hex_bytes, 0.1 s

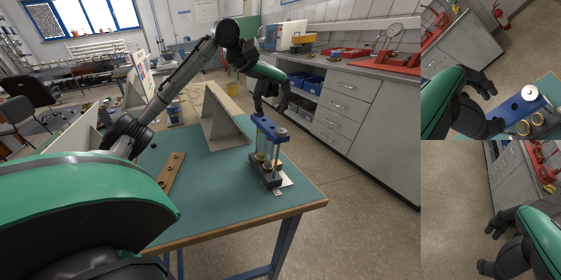R 539 108 -19, -1 100 -1, 32 1 95, 41, tips 15 19 124, 24 75 125, 6 74 125, -10 40 66, -21 39 59. L 142 200 403, 4 100 1, -99 4 -16, 37, tips 16 -21 125, 24 -73 126, 6 -73 126, -10 -40 66, -22 -39 59. Base. Head 49 29. Camera 447, -7 57 82, 99 12 0

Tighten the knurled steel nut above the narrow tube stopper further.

80080080080080080092F80080080080080080080080080080080080080080080087B7FF8377FA8067CF9B7800800800800800800800800800800800800800800800800800800800800
